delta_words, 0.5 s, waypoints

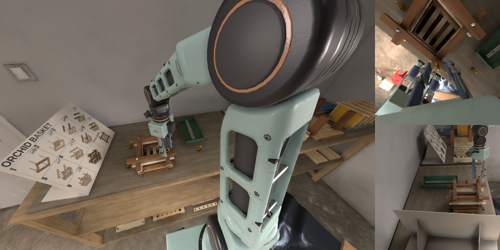R -100 467 384, 0 100 0, 33 0 94, 42. Base. Camera 630, 0 64 77, 100 0 0

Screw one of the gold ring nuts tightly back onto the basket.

R ccw 66 B500500500
